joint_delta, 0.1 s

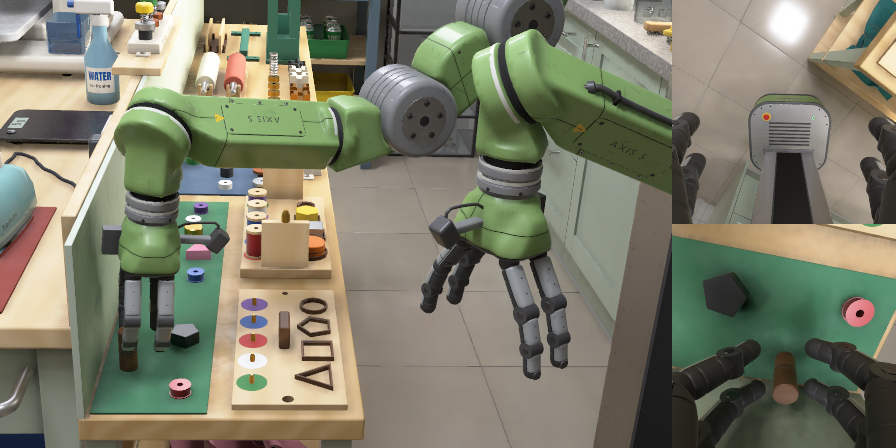R joints 12 24 15 58 143 112 62, 605 -311 50, 9 -4 -100, 35 94 0, 33, tips 18 -25 146, 18 24 145, -18 24 146, -18 -24 146. L joints -28 -36 82 66 121 147 -122, 387 38 162, 0 0 -100, 0 -100 0, 126, tips 18 74 147, 18 -74 147, -18 -74 147, -18 74 147. Torso joints 763. Base. Camera 1023 626 636, -55 -74 -40, -81 58 4

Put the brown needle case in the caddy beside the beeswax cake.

R500502494497506488507492t500506499i500493499m500493499r500507499 B500500500
